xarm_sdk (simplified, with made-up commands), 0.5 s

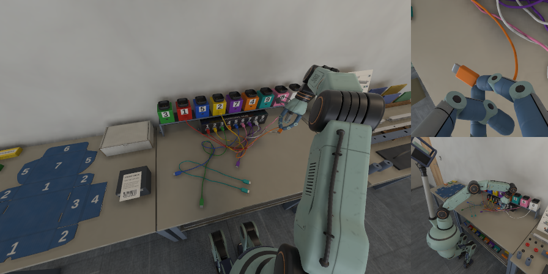R 453 -310 150, -18 32 -93, 48 -80 -37, 11, tips 0 28 102, 6 1 144, -6 1 144. Base. Camera 60 192 644, 64 -16 -75, -24 -97 0
arm.set_servo_cartesian([453.4, -309.9, 150.5, -158.4, -0.3, 30.7])
arm.set_gripper_position(68)
arm.move_thumb(0.0, 28.2, 102.1)
arm.move_index(6.4, 1.0, 143.9)
arm.move_middle(-6.3, 1.4, 143.8)
base.move(0.0, 0.0, 0.0)

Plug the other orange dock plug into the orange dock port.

arm.set_servo_cartesian([478.6, -280.0, 163.1, -159.1, -0.8, -16.7])
arm.set_gripper_position(59)
arm.move_thumb(0.0, 28.2, 102.4)
arm.move_index(-5.6, -1.2, 137.5)
arm.move_middle(4.7, 0.5, 138.4)
base.move(0.0, 0.1, 0.0)
